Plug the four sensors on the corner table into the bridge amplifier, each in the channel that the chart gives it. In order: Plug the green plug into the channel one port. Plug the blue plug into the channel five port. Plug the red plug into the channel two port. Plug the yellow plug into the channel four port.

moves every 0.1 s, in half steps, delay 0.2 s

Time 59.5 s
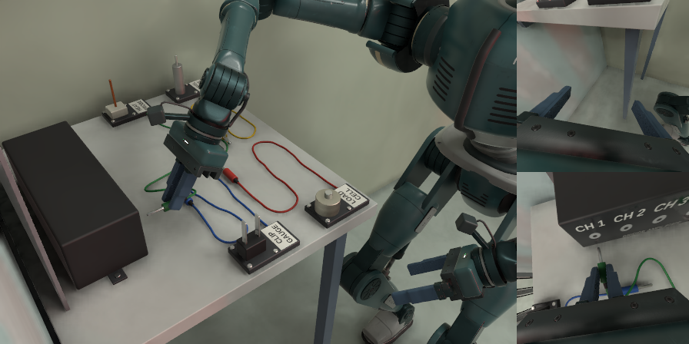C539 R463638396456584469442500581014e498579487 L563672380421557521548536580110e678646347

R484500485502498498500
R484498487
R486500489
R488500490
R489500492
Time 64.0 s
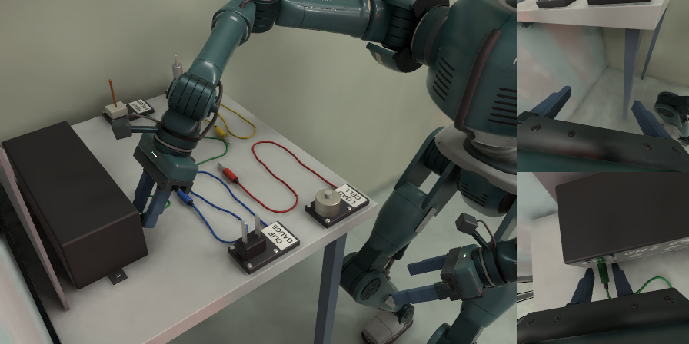C539 R452638388458585470441499581038e499581476 L562672380421557521548536580110e678646347

R523450520500502502500
R521456518497512506500
R514472515494524511500
R510484514493530515500
R509488516493532519500
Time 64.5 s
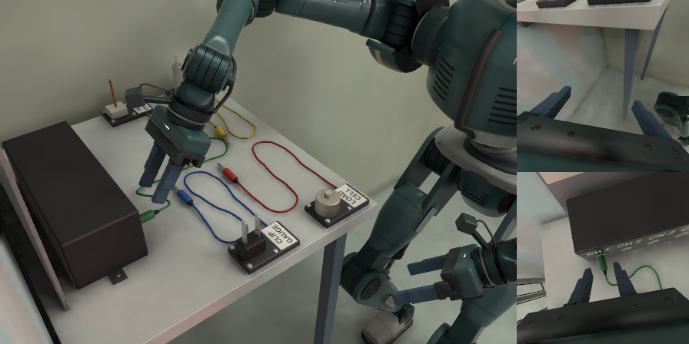C539 R457627392451582471448499585038e500575481 L563672380421557521548536580110e678646347

R513490517494534519500
R513496517495534517500
R513498517493532517500
R513502519493532519500e506490479
R517506519495534515500e507492471
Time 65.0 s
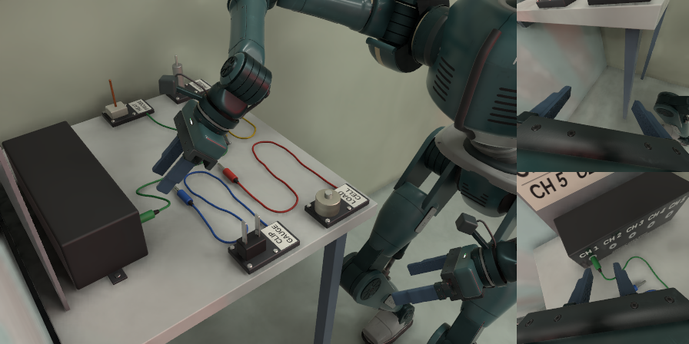C539 R460625397431571484476498597038e501572479 L563672380421557521548536580110e678646347

R518512522496536511500e506498467
R518520522499538508500
R520528524501538504500
R522534524502538502500
R522538524502538502500
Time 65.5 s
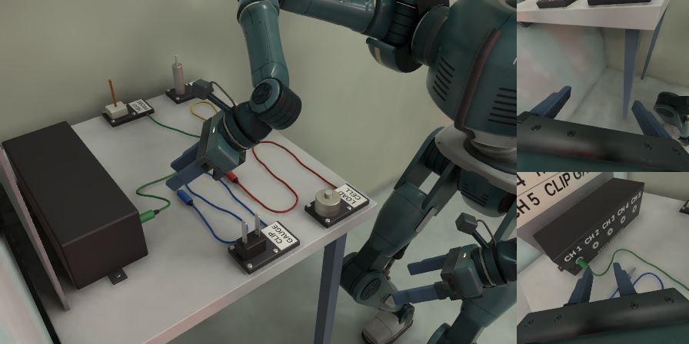C539 R465629403423563507509500600038e502572470 L562672380421557521548537580110e678646347

R522536522502536502500
R523536520502536502500
R517530517500530502500
R512522512500520502500
R509512508500512502500
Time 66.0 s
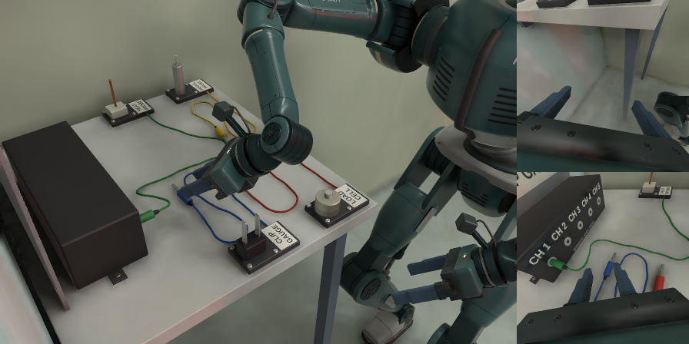C539 R470637408427561530538499593038e503577462 L563672380421558521548536580110e678646347

hold
hold
R496502501500500500490
R483512505
R470522509
